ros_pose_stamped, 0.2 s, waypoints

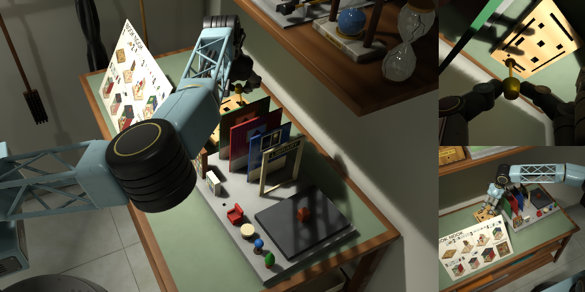R 829 193 204, 33 30 -90, -77 64 -8, 21, tips 0 -24 176, 30 102 174, 0 20 178, -30 98 176. Base. Camera 374 -699 973, 28 64 -71, 92 -40 0
pose: {position: {x: 0.8289, y: 0.1926, z: 0.2037}, orientation: {x: -0.422, y: 0.877, z: 0.063, w: 0.220}}
gripper: {position: 0.0206}
thumb: {thumb_x: 0.0000, thumb_y: -0.0240, thumb_z: 0.1757}
index: {index_x: 0.0303, index_y: 0.1018, index_z: 0.1741}
middle: {middle_x: 0.0000, middle_y: 0.0198, middle_z: 0.1778}
ring: {ring_x: -0.0303, ring_y: 0.0980, ring_z: 0.1756}
base: {forward: 0.0000, left: 0.0000, turn_left: 0.000}

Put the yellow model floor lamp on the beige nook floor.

pose: {position: {x: 0.8609, y: 0.2183, z: 0.1748}, orientation: {x: -0.451, y: 0.876, z: 0.064, w: 0.157}}
gripper: {position: 0.0058}
thumb: {thumb_x: 0.0000, thumb_y: -0.0154, thumb_z: 0.1729}
index: {index_x: 0.0303, index_y: 0.1082, index_z: 0.1697}
middle: {middle_x: 0.0000, middle_y: 0.0070, middle_z: 0.1736}
ring: {ring_x: -0.0303, ring_y: 0.0979, ring_z: 0.1756}
base: {forward: 0.0001, left: 0.0000, turn_left: 0.000}
